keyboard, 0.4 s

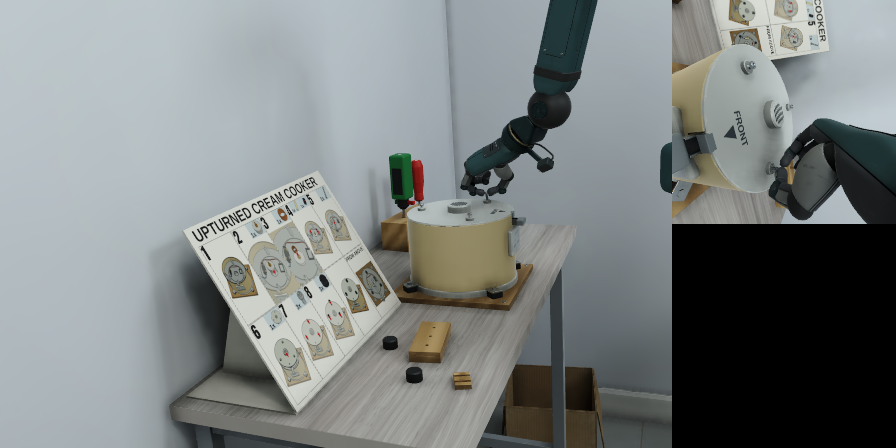R 274 329 1404, 7 84 53, -98 -3 19, 0, tips 18 36 106, 19 55 108, 7 44 67. Base. Camera 499, -2 25 97, 100 10 0

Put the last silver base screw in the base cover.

> f2 w1
